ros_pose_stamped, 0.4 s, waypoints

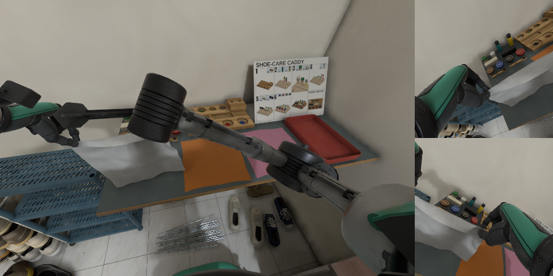R 420 43 261, 31 11 -95, 95 1 31, 0, tips 15 40 123, 17 54 124, 6 45 63, -10 43 56, -22 41 51. L 422 240 250, 9 -11 -99, -100 0 -10, 0, tips 17 -40 123, 17 -54 124, 7 -44 63, -10 -43 56, -22 -42 51. Base. Head -12 42. Camera 98 -17 515, 70 -16 -70, -21 -98 1
right_pose: {position: {x: 0.4200, y: 0.0430, z: 0.2609}, orientation: {x: 0.687, y: 0.707, z: 0.147, w: 0.074}}
right_gripper: {position: 0.0000}
right_thumb: {thumb_x: 0.0153, thumb_y: 0.0402, thumb_z: 0.1229}
right_index: {index_x: 0.0167, index_y: 0.0544, index_z: 0.1238}
right_middle: {middle_x: 0.0064, middle_y: 0.0448, middle_z: 0.0629}
right_ring: {ring_x: -0.0100, ring_y: 0.0433, ring_z: 0.0559}
right_little: {little_x: -0.0215, little_y: 0.0414, little_z: 0.0514}
left_pose: {position: {x: 0.4222, y: 0.2399, z: 0.2496}, orientation: {x: 0.702, y: -0.708, z: 0.071, w: 0.003}}
left_gripper: {position: 0.0000}
left_thumb: {thumb_x: 0.0166, thumb_y: -0.0399, thumb_z: 0.1230}
left_index: {index_x: 0.0167, index_y: -0.0540, index_z: 0.1238}
left_middle: {middle_x: 0.0066, middle_y: -0.0445, middle_z: 0.0631}
left_ring: {ring_x: -0.0099, ring_y: -0.0430, ring_z: 0.0561}
left_little: {little_x: -0.0219, little_y: -0.0422, little_z: 0.0512}
base: {forward: 0.0000, left: 0.0000, turn_left: 0.000}
head: {pan: -0.212, tilt: 0.732}

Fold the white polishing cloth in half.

right_pose: {position: {x: 0.4214, y: 0.0462, z: 0.2373}, orientation: {x: 0.690, y: 0.709, z: 0.133, w: 0.060}}
right_thumb: {thumb_x: 0.0165, thumb_y: 0.0530, thumb_z: 0.1179}
right_index: {index_x: 0.0187, index_y: 0.0425, index_z: 0.1188}
right_middle: {middle_x: 0.0063, middle_y: 0.0449, middle_z: 0.0629}
right_ring: {ring_x: -0.0102, ring_y: 0.0437, ring_z: 0.0556}
right_little: {little_x: -0.0211, little_y: 0.0414, little_z: 0.0514}
left_pose: {position: {x: 0.4238, y: 0.2443, z: 0.2441}, orientation: {x: 0.701, y: -0.708, z: 0.080, w: -0.002}}
left_thumb: {thumb_x: 0.0166, thumb_y: -0.0529, thumb_z: 0.1180}
left_index: {index_x: 0.0186, index_y: -0.0428, index_z: 0.1195}
left_middle: {middle_x: 0.0066, middle_y: -0.0446, middle_z: 0.0637}
left_ring: {ring_x: -0.0100, ring_y: -0.0432, ring_z: 0.0558}
left_little: {little_x: -0.0216, little_y: -0.0422, little_z: 0.0512}
base: {forward: 0.0000, left: -0.0001, turn_left: 0.000}
head: {pan: -0.213, tilt: 0.732}
